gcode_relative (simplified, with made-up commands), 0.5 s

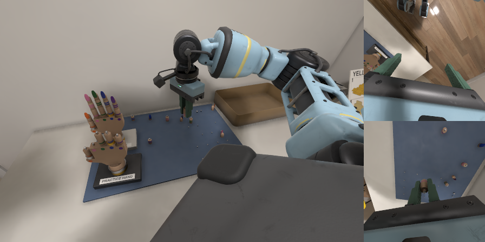R 418 -404 180, 0 -1 -100, 97 -24 0, 16. L 322 173 366, 0 0 -100, 0 100 0, 110. Base. Head -52 40. Camera 177 -68 487, 47 -61 -64, -79 -61 0

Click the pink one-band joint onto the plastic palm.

T1 G91 G1 X49.2 Y98.2 Z37.5 A0.3 B-0.1 C-1.3 S0.0
